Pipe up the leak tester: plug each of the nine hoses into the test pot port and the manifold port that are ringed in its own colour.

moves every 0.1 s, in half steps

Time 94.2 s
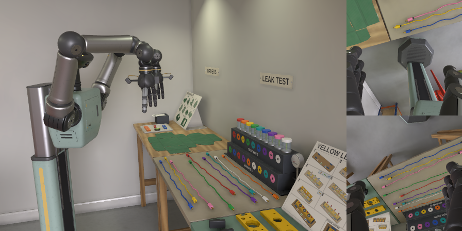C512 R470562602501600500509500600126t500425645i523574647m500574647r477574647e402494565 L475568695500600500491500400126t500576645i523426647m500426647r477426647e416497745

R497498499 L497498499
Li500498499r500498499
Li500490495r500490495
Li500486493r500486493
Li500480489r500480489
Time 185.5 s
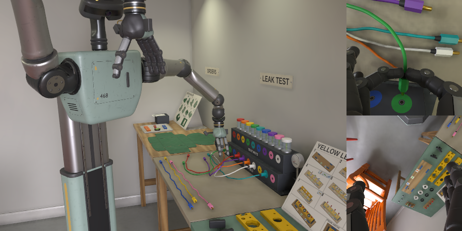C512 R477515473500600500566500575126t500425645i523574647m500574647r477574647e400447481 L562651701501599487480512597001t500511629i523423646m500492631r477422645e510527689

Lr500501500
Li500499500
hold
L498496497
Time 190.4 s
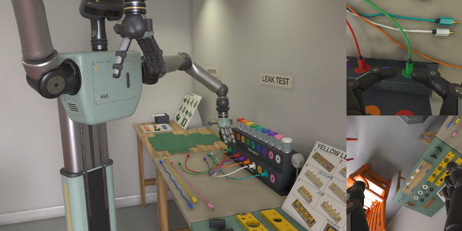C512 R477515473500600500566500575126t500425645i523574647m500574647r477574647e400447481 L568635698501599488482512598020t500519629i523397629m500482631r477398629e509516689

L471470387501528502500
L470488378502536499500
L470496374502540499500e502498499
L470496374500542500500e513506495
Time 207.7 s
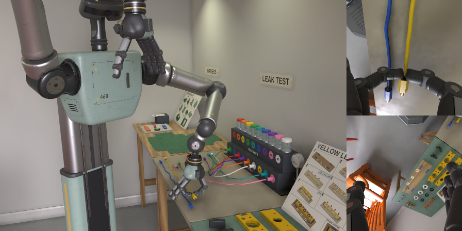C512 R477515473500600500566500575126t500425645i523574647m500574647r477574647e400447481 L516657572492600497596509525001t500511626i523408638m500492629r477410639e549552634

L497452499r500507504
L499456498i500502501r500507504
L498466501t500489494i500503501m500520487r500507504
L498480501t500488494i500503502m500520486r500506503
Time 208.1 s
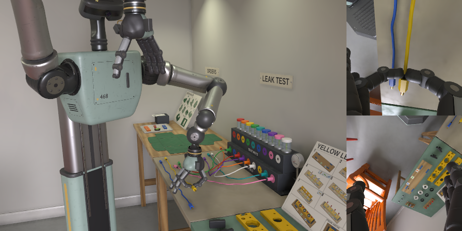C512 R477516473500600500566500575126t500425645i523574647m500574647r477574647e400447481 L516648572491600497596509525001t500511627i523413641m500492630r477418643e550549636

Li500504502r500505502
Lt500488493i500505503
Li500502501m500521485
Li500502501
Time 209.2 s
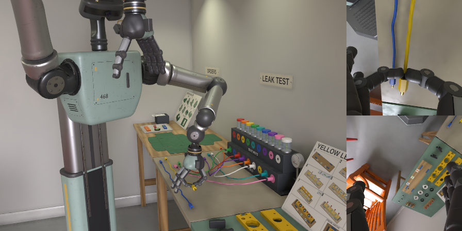C512 R477516473500600500566500575126t500425645i523574647m500574647r477574647e400447481 L516648572491600497596509525001t500510628i523420644m500492630r477423645e550548636

L501490502
L505474504500496500500
L515458510500484500500
L529446518500470500500
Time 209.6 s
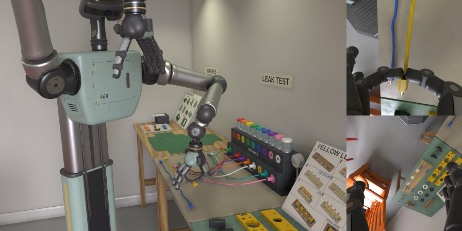C512 R477516473500600500566500575126t500425645i523574647m500574647r477574647e400447481 L518643573492600497595509531001t500510628i523422645m500492630r477423645e550545638

L546446531499460503500
L564452541499452503500
L577466548498446501500
L586480551497442502500
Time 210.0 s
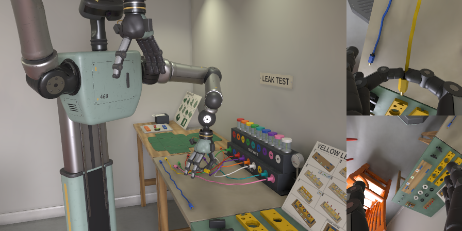C512 R477515473500600500566500575126t500425645i523574647m500574647r477574647e400447481 L531633581492599493578511562001t500510628i523422645m500492630r477423645e545536654

L588490555497442502500
L585496554498444501500
L585500554498444501500
L584502555497444499500
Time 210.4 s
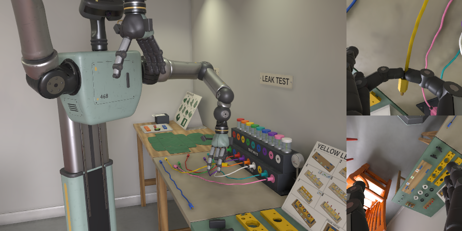C512 R477515473500600500566500575126t500425645i523574647m500574647r477574647e400447481 L551632594495599488544513589001t500510628i523422645m500492630r477423645e537530667

L582506556496444498500
L580508557496444498500
L579516563497444499500
L577526564497446499500
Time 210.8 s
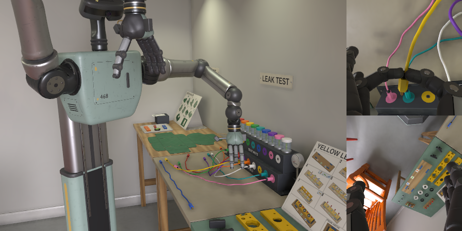C512 R477515473500600500566500575126t500425645i523574647m500574647r477574647e400447481 L570635607501599484502516599001t500510628i523422645m500492630r477423645e533527672

L568542553497458499500
L554560536499478498500
L537562520499492498500
L520546507
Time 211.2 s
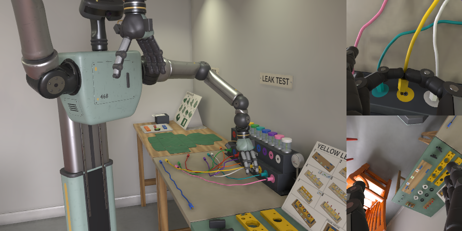C512 R477516473500600500566500575126t500425645i523574647m500574647r477574647e400447481 L583646616505599483482517597001t500510628i523422645m500492630r477423645e536531669

L506528503
L501510502
hold
hold
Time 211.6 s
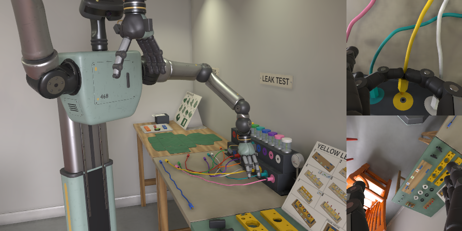C512 R477515473500600500566500575126t500425645i523574647m500574647r477574647e400447481 L584651616505598483482517597001t500510628i523422645m500492630r477423645e537533667

hold
hold
hold
L497496499
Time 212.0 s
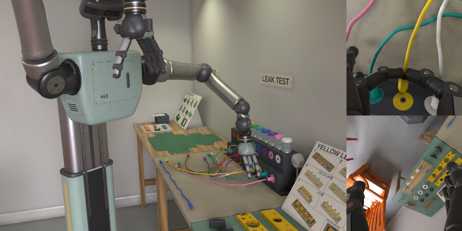C512 R477516473500600500566500575126t500425645i523574647m500574647r477574647e400447481 L584651616505598483482517597001t500510628i523422645m500492630r477423645e537533667

hold
L497496499
hold
hold
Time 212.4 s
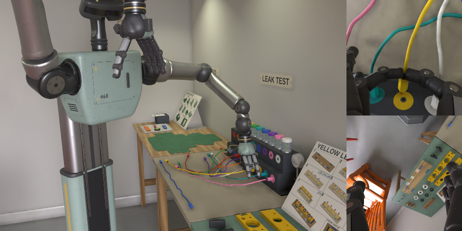C512 R477516473500600500566500575126t500425645i523574647m500574647r477574647e400447481 L584650616505598483482517597001t500510628i523422645m500492630r477423645e537532667

L506498503
L516498507
L516498507
L512498505
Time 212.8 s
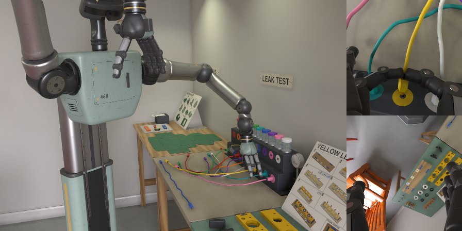C512 R477516473500600500566500575126t500425645i523574647m500574647r477574647e400447481 L587651617505598483482517597001t500510628i523422645m500492630r477423645e537533666

L509500504
L508502502
L506502499502498499500
L505498497
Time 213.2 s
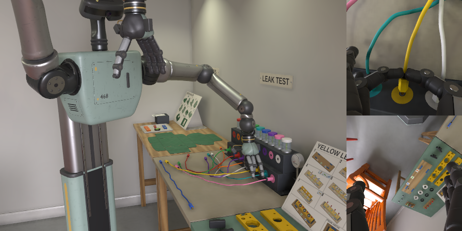C512 R477516473500600500566500575126t500425645i523574647m500574647r477574647e400447481 L589651617505599484481517597001t500510628i523422645m500492630r477423645e538534665

L511496496501498497500
L516496495
L521494499
L524490502499500498500
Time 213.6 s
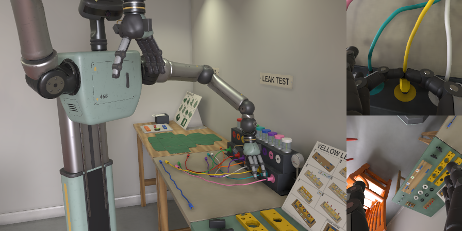C512 R477515473501600500566500575126t500425645i523574647m500574647r477574647e400447481 L591651617506599484481517597001t500511628i523422645m500492630r477423645e539535664

L525492504
L532492507
L536494506
L535496500
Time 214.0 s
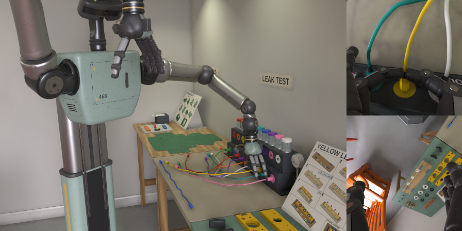C512 R476515473501600500566500575126t500425645i523574647m500574647r477574647e400447481 L593651617505599484481516597001t500511628i523422645m500492630r477423645e540536662

L538492501
L541490499
L542488501
L540488502
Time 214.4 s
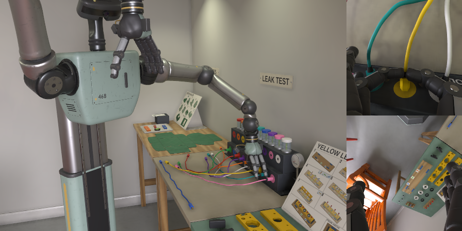C512 R476515473501600500566500575126t500425645i523574647m500574647r477574647e400447481 L593651617504599485481516597001t500511628i523422645m500493630r477423645e540536662

L528490500
L513494499
L503498498t500487492m500519487
L495500496t500490494i500499499m500515490r500498499
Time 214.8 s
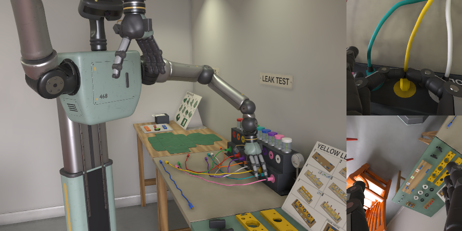C512 R477515473500600500566500575126t500425645i523574647m500574647r477574647e400447481 L593651617506599484480517597001t500511628i523422645m500493630r477423645e539535663

L495498496t500491495i500497498m500514491r500496498
Li500495498r500495498
Lt500490494m500515490r500495498
hold
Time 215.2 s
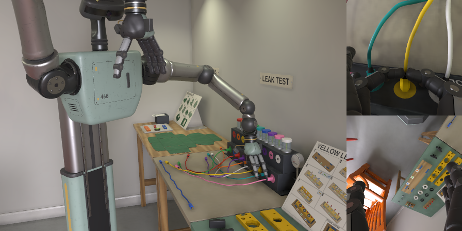C512 R477516473500600500566500575126t500425645i523574647m500574647r477574647e400447481 L592651617507598484481517597001t500512628i523417643m500493630r477418643e539535664

Lm500516489
L498498497500500500500t500494496i500495497m500510493r500495497
L499496498t500501499i500487492m500499498r500487492
Lt500507501i500485490m500490500r500484489
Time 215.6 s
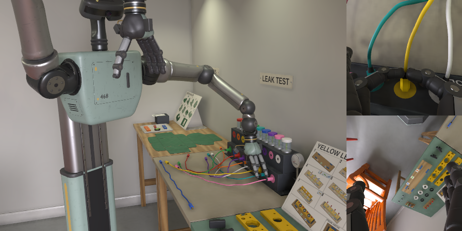C512 R477515473500600500566500575126t500425645i523574647m500574647r477574647e400447481 L592651617507599484480517597002t500512628i523412640m500493630r477412640e539535664

L497492499t500508501i500488491m500489500r500487491
L497480499t500507501i500494495m500490501r500492493
L496464500i500493494m500495501r500495496
L493440500500502500500t500501500m500499500
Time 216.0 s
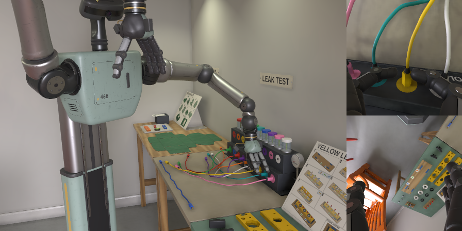C512 R477516473500600500566500575126t500425645i523574647m500574647r477574647e400447481 L592647617507598484481517597020t500520629i523402633m500482630r477399630e538533665

L483422494500506500500i500496496
L460428472503524501500
L435446448505540501500
L418470432505550501500
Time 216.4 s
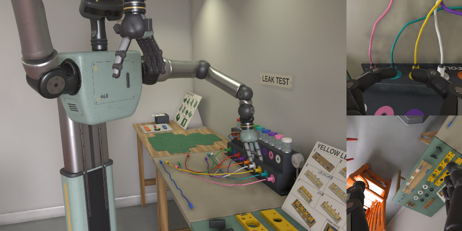C512 R477515473500600500566500575126t500425645i523574647m500574647r477574647e400447481 L584633611504599485497515599020t500520629i523398630m500482630r477397629e535528669

L414488425504554502500
L412498426504554502500
L410502423504554500500
L409506424504554500500
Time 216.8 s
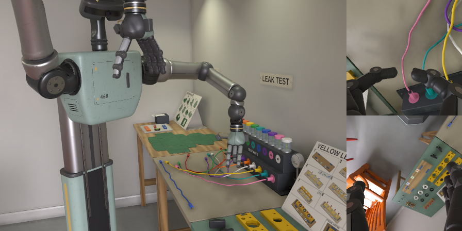C512 R477516473500600500566500575126t500425645i523574647m500574647r477574647e400447481 L565632594498599488538512592020t500520629i523398629m500482630r477397629e539531664

L411510427504554500500e534524447
L411516427504554500500e537528436
L412520426503554498500e537534425
L411526427503554498500
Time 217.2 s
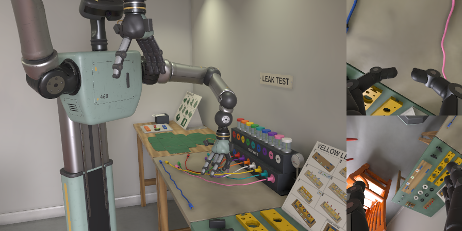C512 R477516473500600500566500575126t500425645i523574647m500574647r477574647e400447481 L546635578494600493572509569020t500519629i523398629m500482630r477397629e547538651

L413528428503552498500
L413530431503552498500
L415532431502550496500e523532389
L420532436501540497500e516524393
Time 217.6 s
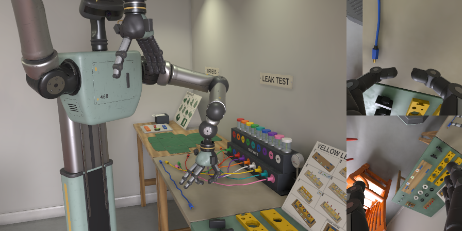C512 R477516473500600500566500575126t500425645i523574647m500574647r477574647e400447481 L527643563495600498593506536020t500519629i523398629m500482630r477397629e552547629

L432526445502524499500e509518404
L449520461500510500500e503508426
L466512474
L484504489500500500500
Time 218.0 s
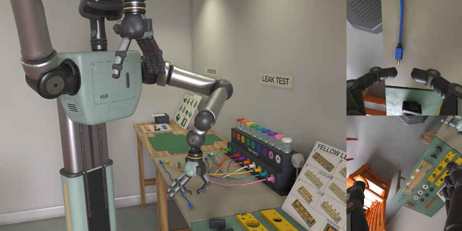C512 R477516472500600500566500575126t500425645i523574647m500574647r477574647e400447481 L516647553495600499597505525020t500519629i523398629m500482630r477397629e553550613

hold
L498498501
hold
L497500502
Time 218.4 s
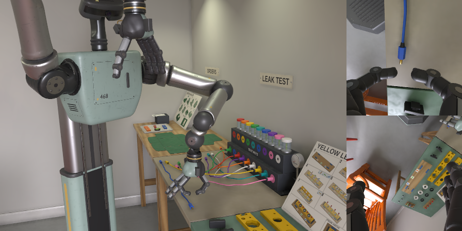C512 R477516473500600500566500575126t500425645i523574647m500574647r477574647e400447481 L516648553495600499597505525020t500519629i523398629m500482630r477397629e553550612

L494508506
L493518511
L489530516500502500500
L484540521
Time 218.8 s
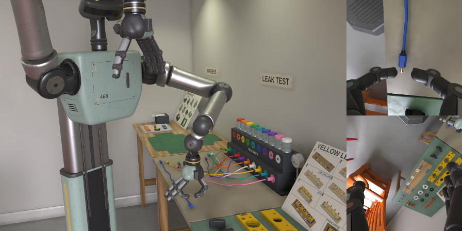C512 R477516473500600500566500575126t500425645i523574647m500574647r477574647e400447481 L514653555495600499597505524020t500519629i523398629m500482630r477397629e553552613

L484542521497502499500
L484542521497502499500
L489532513
L496522505t500498500m500502500
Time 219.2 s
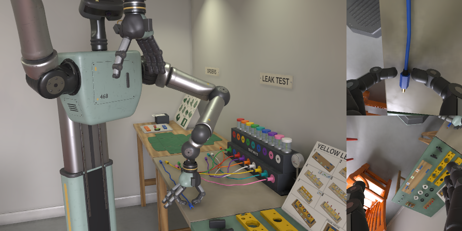C512 R477515473500600500566500575126t500425645i523574647m500574647r477574647e400447481 L511661559495600498597505523020t500519629i523398629m500482630r477397629e551557616

L497514499t500495500m500505500
L499508498
Lm500505500
L496506500t500498501m500505500
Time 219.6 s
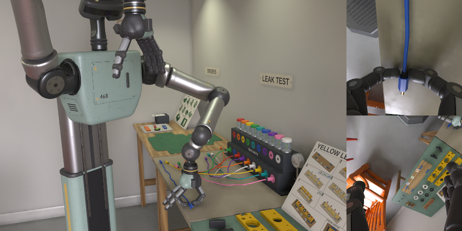C512 R477516473500600500566500575126t500425645i523574647m500574647r477574647e400447481 L512662558496600498597505523010t500515628i523398629m500487630r477397629e550558616

Lt500498501m500505500
L494506501m500505500
L494508501t500501500m500503498
Lt500496498i500503503m500510494r500503503
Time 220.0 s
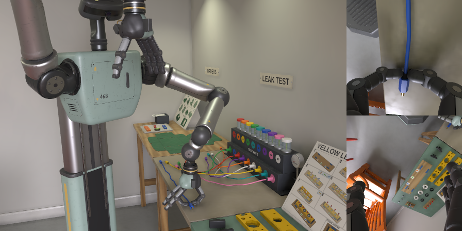C512 R477516473500600500566500575126t500425645i523574647m500574647r477574647e400447481 L512662558496600498597505523006t500514627i523398629m500491629r477397629e550558616

L496500500t500491495i500506505m500516489r500506505
L496488500t500490495i500506505m500517489r500507506
L496472500t500489495i500506505m500517489r500506505
L498458501t500492498i500506505m500513493r500506505
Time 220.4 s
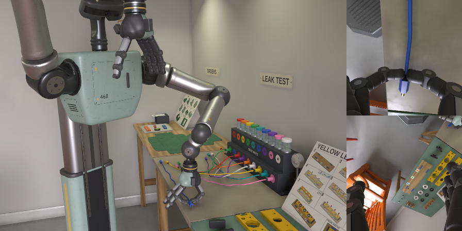C512 R477516473500600500566500575126t500425645i523574647m500574647r477574647e400447481 L511659558495600498597505523001t500512626i523404635m500493628r477404635e551557616

L498452501t500496500i500507505m500508497r500506505e512470497
L499452503i500507505r500506505
L500458500t500495498i500507504m500509495
L500466500i500507504
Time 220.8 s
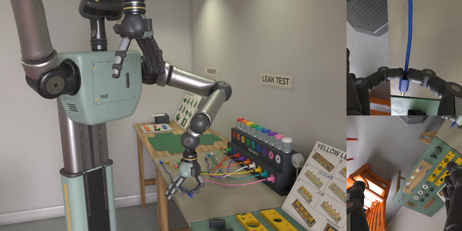C512 R477515473500600500566500575126t500425645i523574647m500574647r477574647e400447481 L512649558495600498597505523002t500513628i523413640m500493630r477411640e553551616

L498480501r500502501
Lt500494498i500506503r500503502
hold
Li500504502r500503502
Li500504502m500510494r500501501
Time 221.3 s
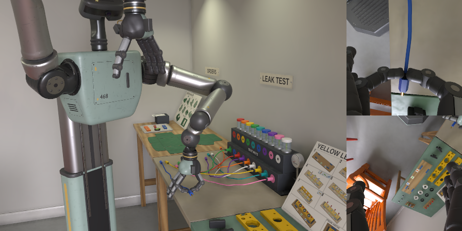C512 R477516473500600500566500575126t500425645i523574647m500574647r477574647e400447481 L512648558495600498597505523002t500512628i523419644m500492630r477415642e553550616

hold
Lr500499499
L497500502r500497498
hold
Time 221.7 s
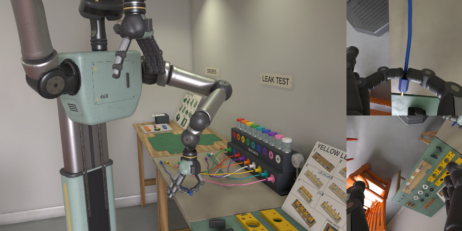C512 R477516473500600500566500575126t500425645i523574647m500574647r477574647e400447481 L512648559495600498597505523002t500512628i523422645m500492630r477415643e553550616

hold
hold
L494494517
L489490537500496500500
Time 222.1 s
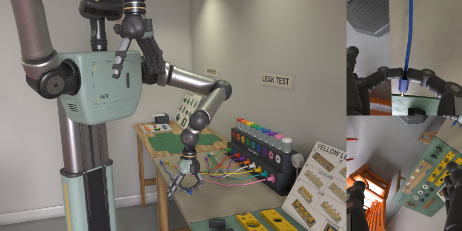C512 R477516472500600500566500575126t500425645i523574647m500574647r477574647e400447481 L511647561495600498597505523002t500512628i523422645m500492630r477413642e553550618

L484486560501488502500
L483476577499480503500
L495456575498472501500
L515438561499464503500
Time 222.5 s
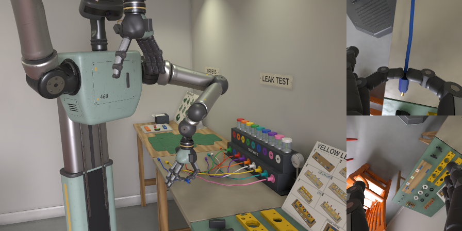C512 R477515473500600500566500575126t500425645i523574647m500574647r477574647e400447481 L509640576494600496591507540002t500512628i523422645m500492630r477413642e552546634

L548428539499460503500t500493496m500512492
L576428527499460503500t500492495m500514491
L585438557499460503500t500490494m500516489
L583446597499460503500t500491495i500502500m500515490r500499499
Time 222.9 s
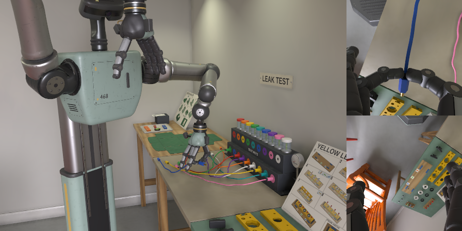C512 R477516472500600500566500575126t500425645i523574647m500574647r477574647e400447481 L526625587493600494574509566001t500512628i523422645m500493630r477413642e545533656

L564454625498460501500t500494497m500511494
L541460636498460501500i500501500m500510494r500498499
L521464629498460501500i500499500e369458608
L511466617498460501500e370468583
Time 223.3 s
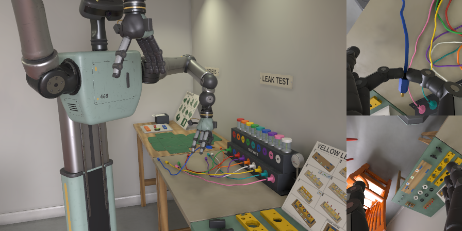C512 R477515473500600500566500575126t500425645i523574647m500574647r477574647e400447481 L534617616494599489551512585002t500512628i523423645m500492631r477414642e518521684

L524480611498460501500e385474561
L543498609498460501500e413480537
L554510612498460501500e435486524
L557520617497458499500e451492515
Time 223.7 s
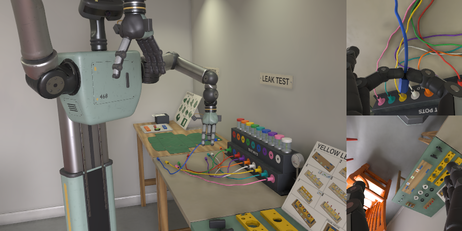C512 R477516473500600500566500575126t500425645i523574647m500574647r477574647e400447481 L544617640497599486522514596002t500512628i523423645m500492631r477413641e497516694

L553530617497458499500m500512493e465498511
L547536614497460499500e481504507
L540544611499462498500t500492496m500514492e494512501
Re503502501 L538554612499462498500t500491495m500516490e506516499
